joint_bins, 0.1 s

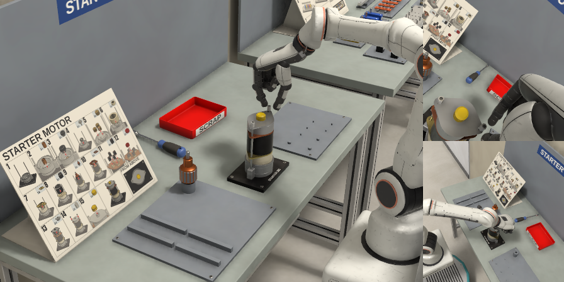R joints 29 -14 117 10 55 -56, 509 -155 207, 0 0 -100, 100 0 0, 5, tips 21 47 177, 22 85 178, 9 62 106, -14 57 94, -30 55 85. Torso joints 437. Base. Camera -232 1410 1109, 44 -74 -51, -86 -52 0

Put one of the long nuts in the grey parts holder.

125 126 130 126 128 132 10 128 128 128 128 128 128 128 128 128 128 128 128 128 128 128 128 128 128 128
